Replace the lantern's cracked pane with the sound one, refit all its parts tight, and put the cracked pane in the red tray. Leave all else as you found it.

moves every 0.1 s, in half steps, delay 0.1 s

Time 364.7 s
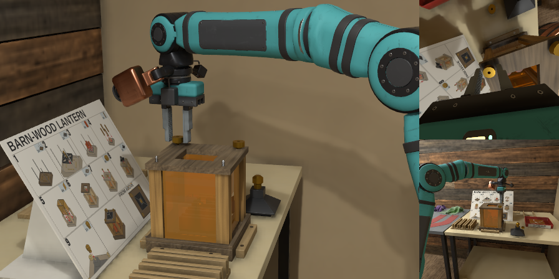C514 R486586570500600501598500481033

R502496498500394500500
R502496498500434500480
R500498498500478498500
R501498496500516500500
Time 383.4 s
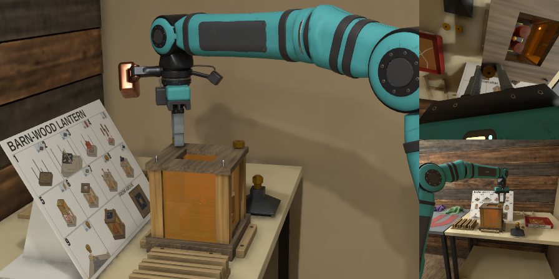C514 R486587569500600501524501403033

R501496498500358500500
R501496498500358500500
R501496499499358499500
R501498497499358498500
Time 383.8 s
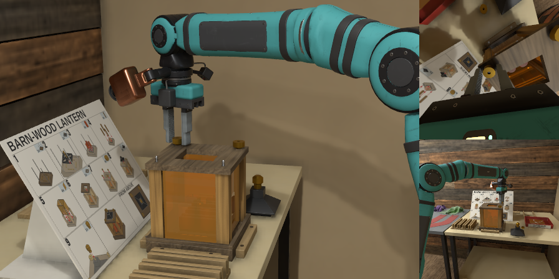C514 R486587569500600501588501452033

R501498497499362498500
R501498496500394500500
R500496496500432500480
R500496498500478500500
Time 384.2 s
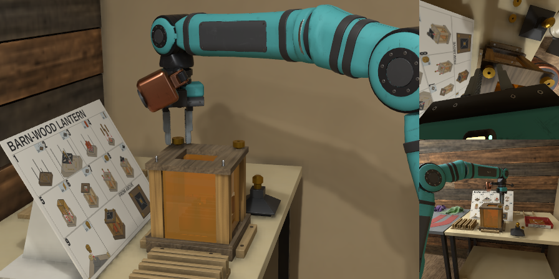C514 R486587569500600500598500522033

R501496498500514500500
R501498498500560500500
R501498498500596500500
R500498498500620500500
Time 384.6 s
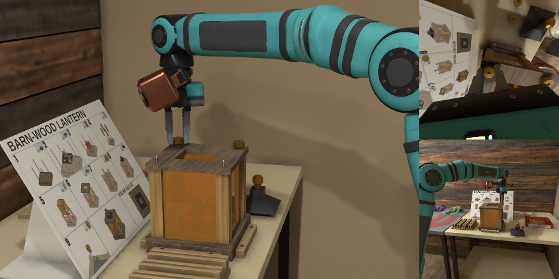C514 R486587569500600500599500511023

R500498498500628500500
R502498498500630500500
R501498497500630500500
R502498499500630500500
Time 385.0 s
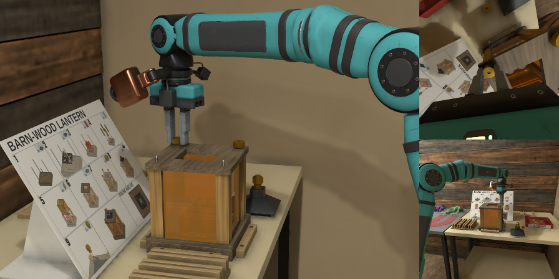C514 R486587569500600500581500442023

R502498499500630500500
R501498498500630500500
R501498498502630501500
R501498498501630503500
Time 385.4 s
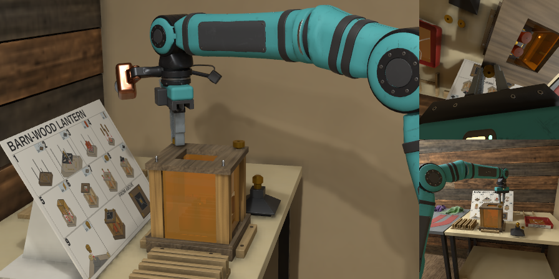C514 R485587569500600500520500402023

R502498498500630502500
R502498498500630502500
R501498498500630500500
R501498497500630500500
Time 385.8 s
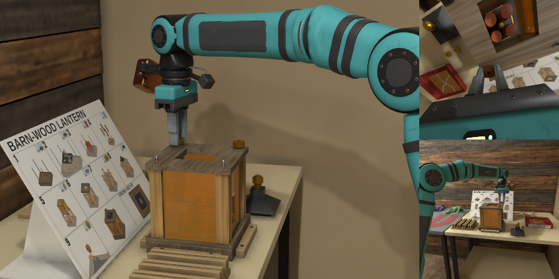C514 R485587569500600500440500420023

R500498497500630500500
R501498499500630500500
R501498498500628500500
R501498498500610500500
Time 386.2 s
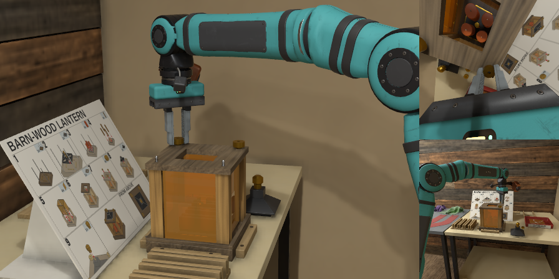C514 R486587569500600500404500473023

R500498498500588500500
R500498498500572500500
R502498498500564500500
R502498498500564500500
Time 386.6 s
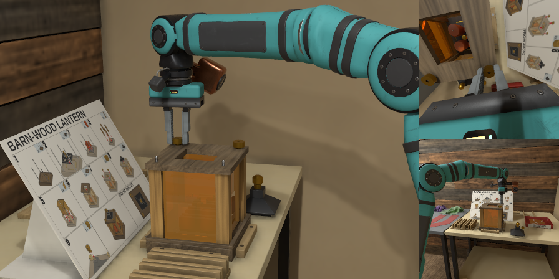C514 R486587569500600500403500525023

R501498497500564500500
R501498497500564500500
R501498497500562500500
R501498497500550500500
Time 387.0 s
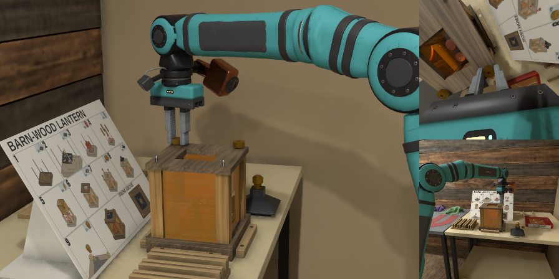C514 R486587569500600500418500557023

R500496497500488500500
hold
hold
hold
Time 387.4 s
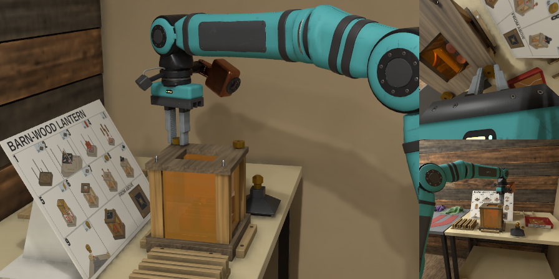C514 R486587569500600500418500558023

hold
R500496497500498500515
hold
hold
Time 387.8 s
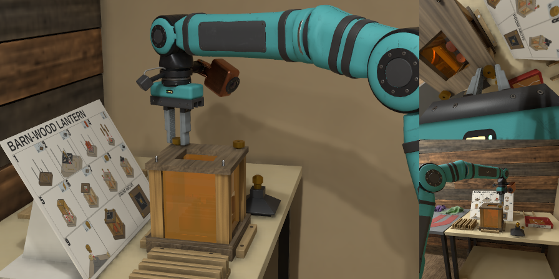C514 R486587569500600500418500557037

hold
R503490498
R502470496
R503448498501498502500
R503436501501494502500
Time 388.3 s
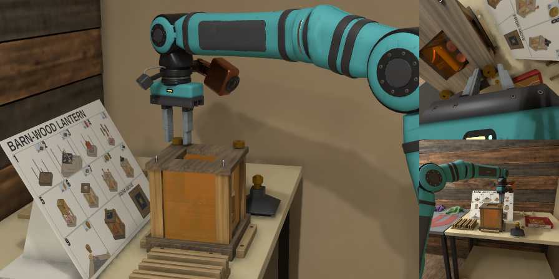C514 R486585569500600500418500557038

R510444510500484500503
R521474532500470500500
R537506554500454500500
R550538575500438500500
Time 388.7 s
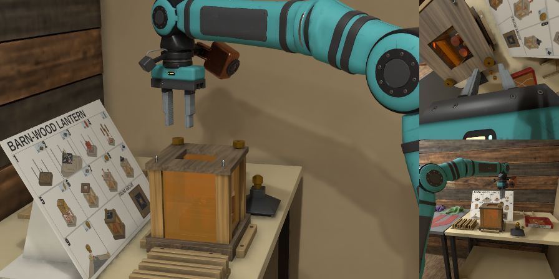C514 R487578571500600500413500550041

R558560583502428499500
R558576585502422499500
R558582584502422501500
R556586581502420500500
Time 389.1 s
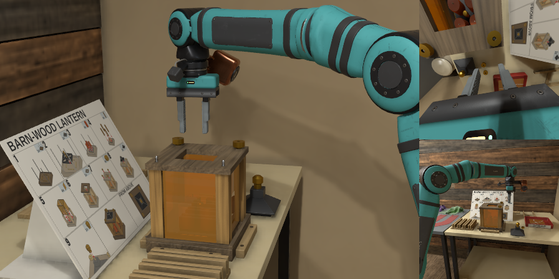C514 R497588586500600500400500509041

R556590581502420500500
R552594577502420500500
R549596571502420500500
R545598563502424501500
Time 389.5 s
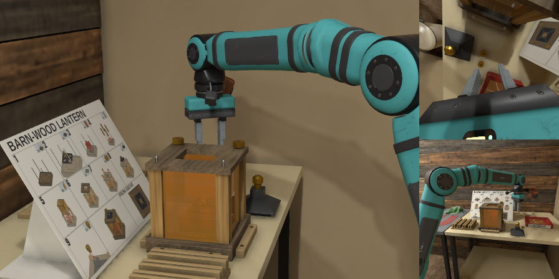C514 R504601598500600500405500469041

R536596552500430500500
R524580533500450500500
R512562517500468500500
R504532504
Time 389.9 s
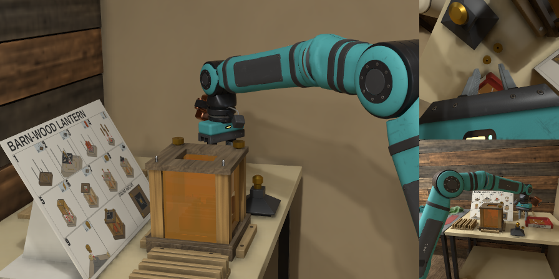C514 R511618608500600500425500434041

hold
R503500497
hold
hold
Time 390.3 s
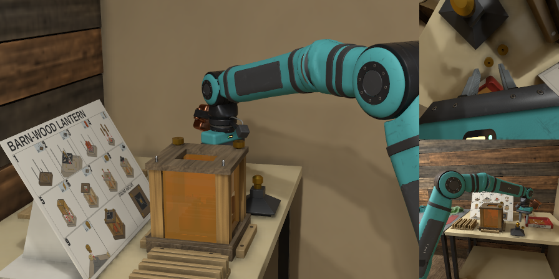C514 R511622609500600500430500429041

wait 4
R500518497501500501497
R500540497
R500552497501500499500
R501548499
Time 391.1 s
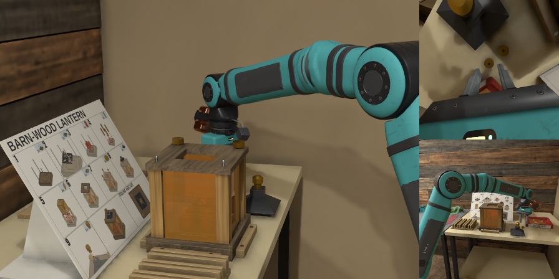C514 R511625609499600500429500429038

R501538496
R503530497
R500520497
hold
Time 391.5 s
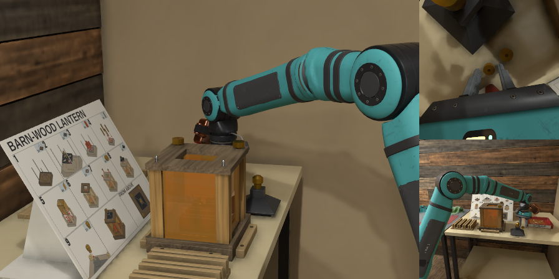C514 R511633609500600501429501429038

hold
hold
R501496499500500500475
hold
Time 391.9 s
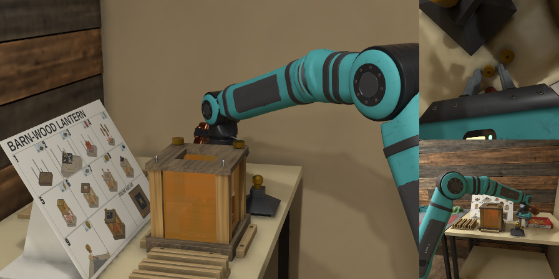C514 R511634609500600501429501429038

hold
hold
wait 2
R501470496501496501500
R501440496501488501500
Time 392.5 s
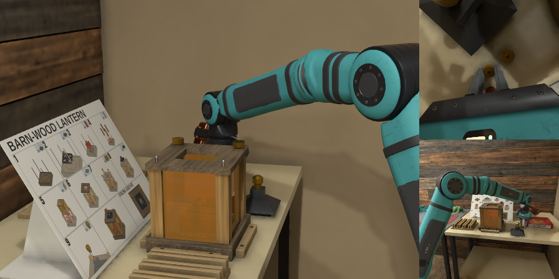C514 R511634609500600500430500429023

R501398496500460500500
R501374496500430500500
R499358496500408500500
R498354490500400500500
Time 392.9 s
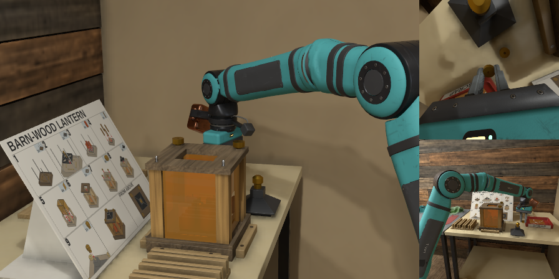C514 R511616608500600501456501410023

R488358472500398500500
R480366452500396500500
R467380427500396500500
R458394407500396500500
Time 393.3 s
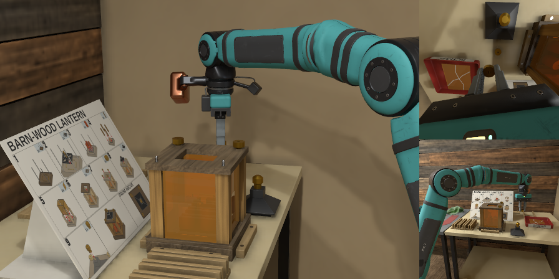C514 R508593602500600501514501401023

R452414393500398500500
R445432382498396499500
R443446376498396499500
R442458372498396499500
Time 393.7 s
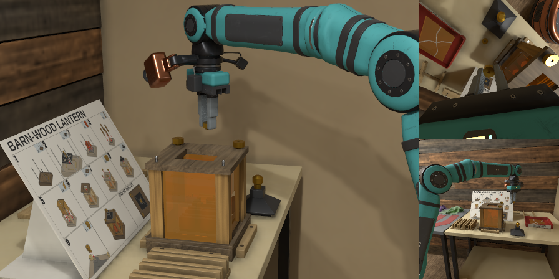C514 R500581584500600501567501426023

R440466368500398500500
R438474368500398500500
R437482366500396500500
R438488365499396498500
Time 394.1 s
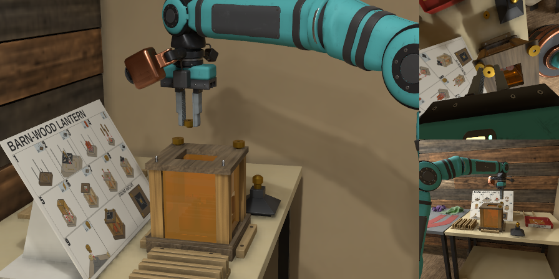C514 R491577565500600501595501469023

R439494368498398498500
R441496373498404500500
R451500395498420500500
R463502420500438500500
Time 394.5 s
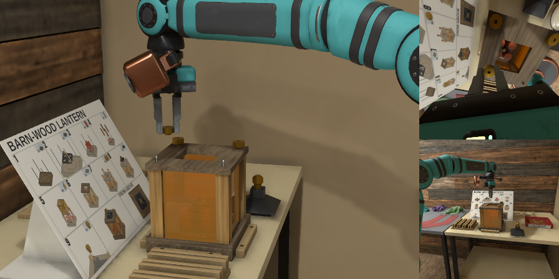C514 R481576544500600501596500527023

R479500452500464500500
R491500476499482502500
hold
hold
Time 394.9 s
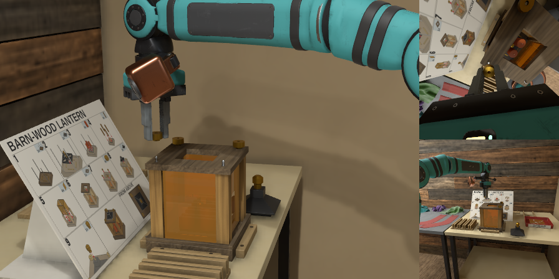C514 R477576536499600500588500547023

hold
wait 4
R501518498
R501538498501504498500
R501544498501522498500
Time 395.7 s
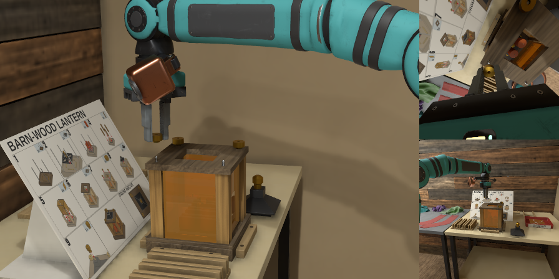C514 R477579536500600500588500547023

R498534499500544500500
R501520498500568500500
R501510498500582500500
R501506498500576500500
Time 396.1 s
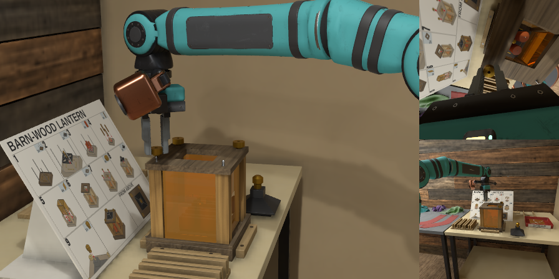C514 R477584536500600500597500522023

R500502498500560502500
R500500498500536502500
hold
hold
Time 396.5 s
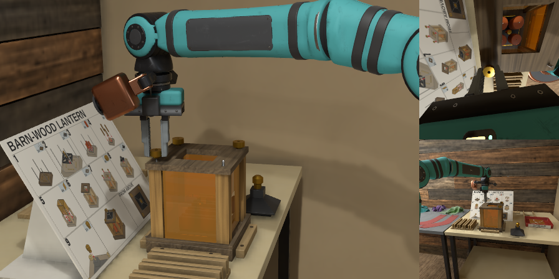C514 R476585536500600500599500489023

R502498498500502500500
hold
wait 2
R502504498
R502508498500508500500
